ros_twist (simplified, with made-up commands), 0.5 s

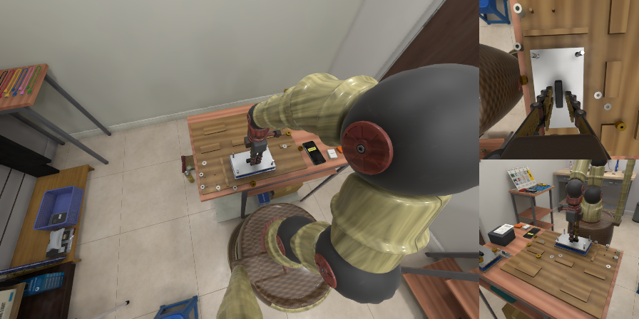R 392 33 74, 0 0 -100, 100 5 0, 28. Camera 37 178 763, 46 -10 -88, -21 -98 0

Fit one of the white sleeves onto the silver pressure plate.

twist: {linear: {x: -0.015, y: 0.032, z: 0.076}, angular: {x: 0.01, y: 0.00, z: -0.13}}
gripper: {position: 0.034}
